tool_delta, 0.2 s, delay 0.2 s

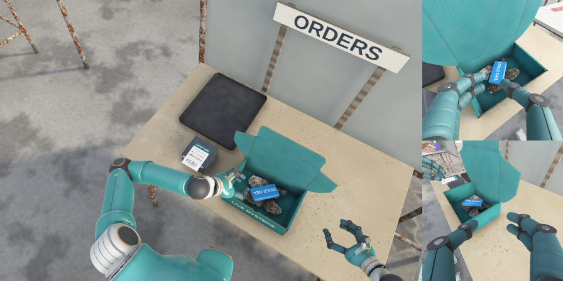R 473 1027 264, -31 50 81, 93 0 36, 50, tips 0 -34 145, 12 33 147, -12 33 147. L 171 1041 425, 69 64 33, 43 1 -90, 26, tips 0 22 145, 12 -20 147, -12 -21 147. Base. Camera 2031, 5 86 50, 100 -5 0

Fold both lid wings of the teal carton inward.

R500500501500500500501t500500500i500501500m500501500 L500499500500500500501t500500500i500500500m500500500 B500487514
